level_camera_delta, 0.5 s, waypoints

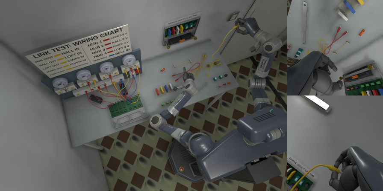R 532 882 785, -46 63 63, -37 -78 51, 0, tips 18 35 106, 19 56 108, 6 45 63, -11 43 56, -22 42 51. L 273 1193 655, -8 0 100, -26 -96 -2, 15, tips 15 -25 124, 16 -68 125, 6 -43 74, -10 -40 66, -22 -39 59. Base. Camera 1474, -3 93 36, 100 3 0

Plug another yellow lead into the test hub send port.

R508530497497495498499t501510496i503487490m500500500r500500500l500500500 L500500500500500500501t500500500i500500500m500500500r500500500l500500500 B500500500
